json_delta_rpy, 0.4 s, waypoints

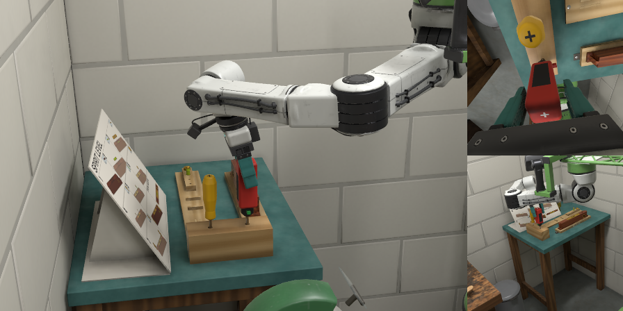R 752 -97 989, -22 4 -97, -21 -98 1, 62. Base. Camera 1261 1165 1549, -33 -88 -35, -93 36 -3

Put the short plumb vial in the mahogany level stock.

{"arm": {"position": {"x": 0.4, "y": -1.5, "z": 45.2}}, "base": {"forward": 0.2, "left": 0.1, "turn_left": 0.0}}
